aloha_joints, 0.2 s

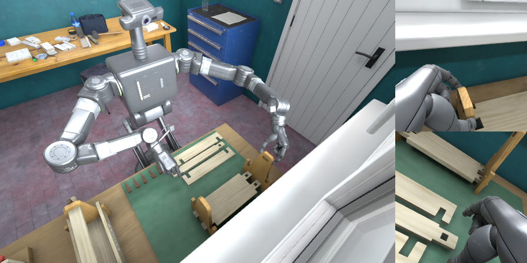R joints 84 45 -104 131 33 -72 101, 395 -93 69, 0 17 -98, 100 2 0, 64, tips 15 -7 124, 15 100 126, 6 43 74, -10 40 66, -22 39 59. L joints 75 48 -65 71 96 -48 28, 647 232 202, 2 -66 -75, -100 -2 -1, 34, tips 16 -14 124, 16 -83 125, 6 -45 63, -10 -43 56, -22 -42 51. Torso joints 285. Base. Camera 831 -284 880, -52 39 -75, 59 81 1
[1.318, 0.834, -1.128, 1.247, 1.680, -0.841, 0.496, 0.36, 0.016, -0.014, 0.124, 0.016, -0.083, 0.125, 0.006, -0.045, 0.063, -0.010, -0.043, 0.056, -0.022, -0.042, 0.051, 1.458, 0.782, -1.809, 2.291, 0.575, -1.263, 1.761, 0.67, 0.015, -0.007, 0.124, 0.015, 0.100, 0.126, 0.006, 0.043, 0.074, -0.010, 0.040, 0.066, -0.022, 0.039, 0.059, 0.285, 0.000, 0.000, 0.000]

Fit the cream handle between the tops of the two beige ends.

[1.316, 0.834, -1.128, 1.246, 1.680, -0.840, 0.495, 0.20, 0.015, -0.035, 0.121, 0.017, -0.061, 0.122, 0.006, -0.045, 0.063, -0.010, -0.043, 0.056, -0.022, -0.042, 0.050, 1.457, 0.779, -1.809, 2.285, 0.575, -1.262, 1.760, 0.67, 0.015, -0.007, 0.125, 0.015, 0.101, 0.126, 0.006, 0.043, 0.074, -0.010, 0.040, 0.065, -0.021, 0.039, 0.060, 0.285, 0.000, 0.000, 0.000]
